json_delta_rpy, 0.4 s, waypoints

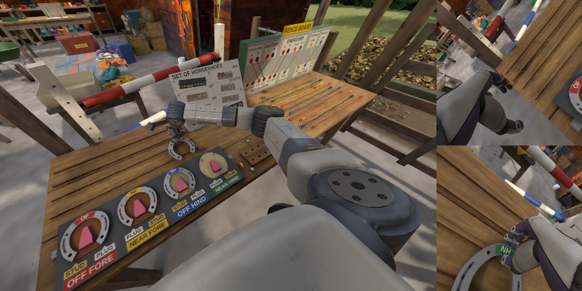R 661 -148 902, -7 0 -100, 100 1 -7, 14, tips 16 27 124, 24 57 125, 4 56 125, -13 51 121, -28 52 110. L 531 400 1046, 0 0 -100, -94 34 0, 67, tips 15 -6 124, 24 -87 126, 6 -88 125, -10 -41 66, -22 -39 60. Base. Camera 116 -44 1423, 55 -37 -75, -55 -83 0

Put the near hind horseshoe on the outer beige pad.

{"right": {"position": {"x": -66.9, "y": -34.2, "z": 39.2}, "rotation": {"roll": 0.0, "pitch": 0.2, "yaw": 0.1}, "grip": 0.00, "thumb": {"thumb_x": 6.0, "thumb_y": 47.0, "thumb_z": -26.0}, "index": {"index_x": -4.2, "index_y": -25.9, "index_z": -12.6}, "middle": {"middle_x": 1.0, "middle_y": -15.0, "middle_z": -8.0}, "ring": {"ring_x": 1.0, "ring_y": -5.9, "ring_z": -2.9}, "little": {"little_x": 0.1, "little_y": -0.1, "little_z": 0.0}}, "left": {"position": {"x": -0.8, "y": 0.0, "z": 0.3}, "thumb": {"thumb_x": 0.1, "thumb_y": -0.1, "thumb_z": 0.0}, "index": {"index_x": 0.0, "index_y": -0.1, "index_z": 0.0}, "middle": {"middle_x": 0.0, "middle_y": 0.2, "middle_z": 0.0}, "ring": {"ring_x": 0.0, "ring_y": 0.0, "ring_z": -0.2}, "little": {"little_x": 0.6, "little_y": 0.1, "little_z": -0.5}}}
